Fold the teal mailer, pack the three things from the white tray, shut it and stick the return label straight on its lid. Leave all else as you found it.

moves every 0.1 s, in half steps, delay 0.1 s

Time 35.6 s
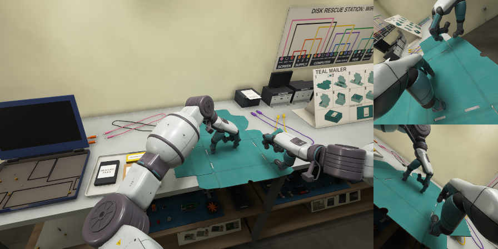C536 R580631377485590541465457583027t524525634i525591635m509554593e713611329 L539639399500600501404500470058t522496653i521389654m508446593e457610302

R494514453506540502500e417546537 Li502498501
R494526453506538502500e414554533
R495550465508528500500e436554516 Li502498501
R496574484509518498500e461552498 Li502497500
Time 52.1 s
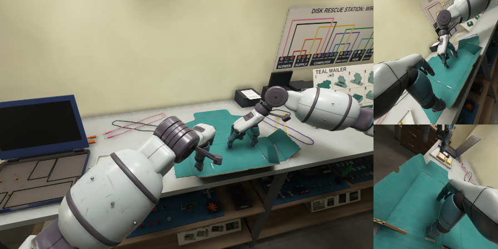C536 R558640403501600500401501489058t521504653i521611654m509555593e680591353 L513612362509597523463524410059t521496653i521388655m508446593e422598248

R499534502i501502500
hold
L496504505
Ri501503501 L497506503500498500500t500497500i500502500
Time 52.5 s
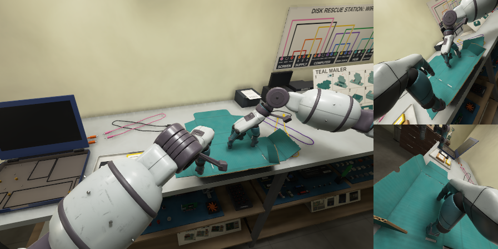C536 R558640403499600500401499489058t522504653i521610654m509555593e680592352 L513612359509596525469526409059t521496653i521388655m508446593e421597244

R499536502 L500522500502490501500t500494500i500506500
R499542502 L504542495504482499500t500492499i500509498
R499546502 L505560491507476498500t500493497i500510492
R499550502 L505572491509472498500t500495496i500505495
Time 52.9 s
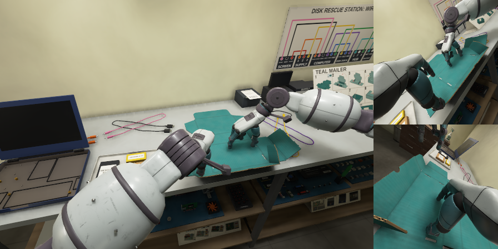C536 R558640403499600500401499489058t522504653i521610655m509555593e680593352 L513615358507596527475528407051t522491653i521394654m508446593e421599243

R499552502i500504500 L504582501509474498500t500495494i500502496
Ri500505500 L502584517506478500500t500494501i500505501m500500499e511544505
Rt499501500i501505500 L495576532t500503503i501501498m500500501
Ri501506500 L493558540502496501500t500501499i500500498
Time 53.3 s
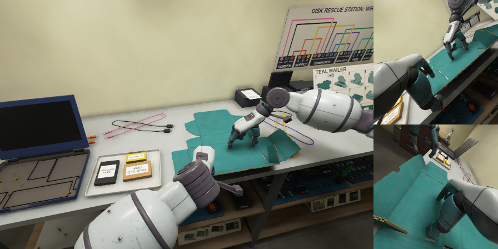C536 R558640403499600501401499489058t521504653i521610655m509555593e680593352 L514630358503594534492534406040t522483648i522401648m508446593e423607242

Rt499501500 L494526544502504501500t500497496i500501500m500499500
L498494545504512499500t501488494i501508500m500500496
Ri501507499 L502474546509524498500t500500497i500499500m500500499
Rt499502500 L507470543509532498500t499504499i500497499m500500501
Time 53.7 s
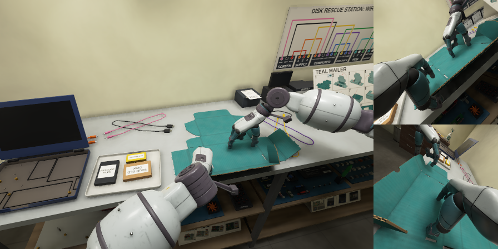C536 R558640403499600501401499489058t522504653i521610655m509555593e680593352 L513635365504593536490536407035t522480647i522404648m508445592e424611245

L514470541507536498500t499506499m500500502
L522472541502538499500t500503499i500498499
Ri501507500 L531478539496538501500
Rt499502501 L537480539491538502500
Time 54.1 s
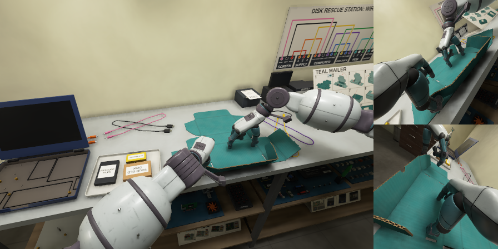C536 R558640403499600501401499489058t522504653i521611654m509555593e680593352 L517628372513592538469540414041t521485645i522401647m508445593e424607247

L547488534489538503500t501499499e515478566
Ri501507500 L552494529491536504500t501498499
L555500519490536506500
Ri501508500 L556506513490536506500t501498500
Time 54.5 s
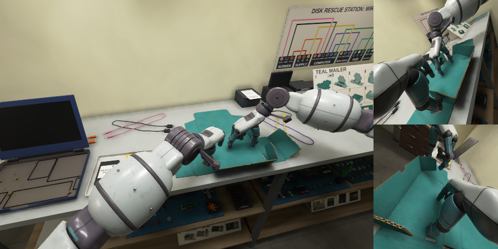C536 R558640403499600501401499489058t522504654i521611655m509555593e680593352 L526624378519594528446534423042t522485644i522401646m508445593e427603260

L559514506490538506500
L558524499490538508500t501498500
Rt499500500i501505500 L555530490492536508500
Rt499503500i500498500m500500499 L550534485492536506500t501499500
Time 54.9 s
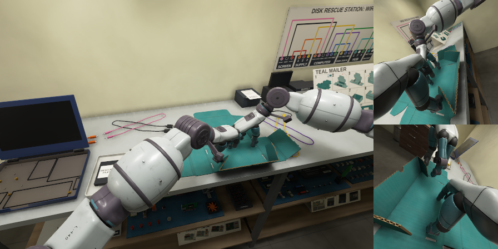C536 R558640403499600501401499489057t522505654i521611655m509555593e680593352 L539626377519597517425526439040t522483644i522401646m508445593e433604273

Rt500508500i501492500m500499496 L541538478495536505500t501500501e521512531
Rt500511500i501489500 L533538478498536501500
Rt500511500i501491500m500500496 L518526486498522499500
Rt500509501i501495501m500500496 L504514501
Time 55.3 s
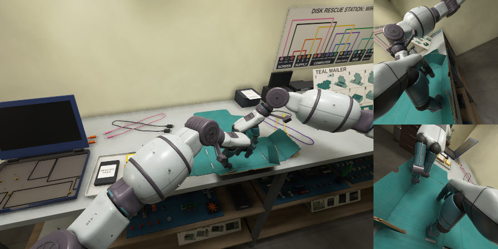C536 R558640403499600501401499489058t521503653i521609654m509554590e680593352 L548632372519598510411521459039t522483645i522401646m508445593e438607280

Rt500507500i501497501m500500496 L485496519498486499500
Rt500505500i501499501m500500496 L471482531499470498500
Rt500504500i501499501m500501497 L457472536502462494500
Rt500503500i501500500m500501500 L447474533504460493500
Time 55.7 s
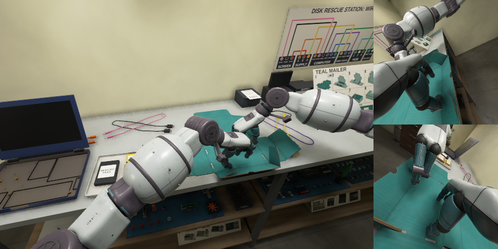C536 R558640403499600501401499489057t521504653i521609654m509554585e680593352 L546631373519598510414521454039t522483645i522401646m508445593e437606279

Rt500502500m500500502 L441478527506462491500
Rm500500504 L438484520508462492500e466482443
Rt500502501i500501501m500499504 L437494512508462492500t500501500
Rt500502501 L436500505508464492500
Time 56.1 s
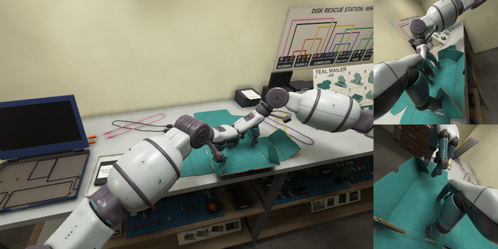C536 R558640403499600501401499489057t521504653i521609654m509555586e680593352 L535625378520596519431528433039t522483645i522401646m508445593e431603270

Rm500500502 L434504499508470494500
Rt500501500m500500502 L437506495505478495500
L459506497502488499500
L482506503
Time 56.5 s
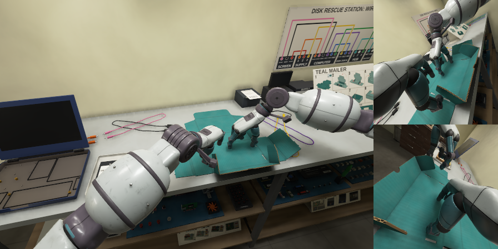C536 R558640403499600501401499489057t521504653i521609654m509554589e680593352 L523624377519594529448535422040t523483645i522401646m508445593e426602257

Rm500500501
hold
hold
hold
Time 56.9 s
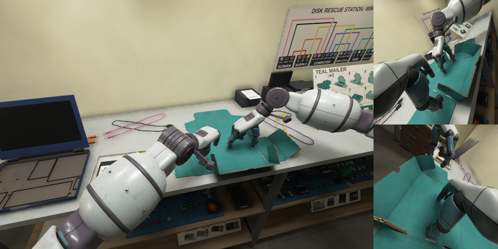C536 R558640403499600501401499489057t521504653i521609654m509554591e680593352 L521624377519594530449535421040t523483645i522401646m508445593e425602255

L497508510
L497510512
L497510512
hold
hold
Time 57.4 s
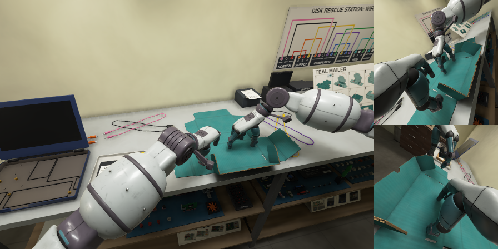C536 R558640403499600501401499489057t521504653i521609654m508554591e680593352 L520624377519594530449535421040t523483645i522401646m508445593e425602256

R501554502 L486500529498510499500t500499499i500501499
R501556502 L471492552498520501500t501496493i501504493
R501560504 L459486574495528503500t501495492i502505492
R501562504 L457486580495534503500t501496492i502504492
